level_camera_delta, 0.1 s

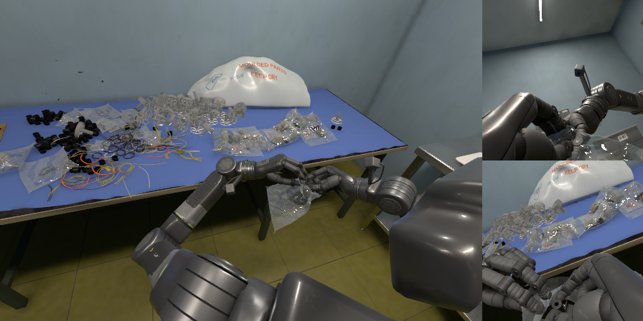R 237 466 446, -83 55 5, 11 7 99, 4, tips 15 34 124, 16 60 125, 6 45 63, -8 23 84, -22 41 51. L 212 447 438, 90 34 -29, -37 93 -7, 0, tips 17 -45 122, 22 -55 121, 4 -58 125, -10 -37 59, -21 -38 54. Camera 633, 6 65 75, 100 -9 0

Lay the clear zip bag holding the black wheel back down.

R500500500500500500513t499489499i499504500m500500500r500500496 L500500500t504491496i499510495m500500500r500500500l500500500
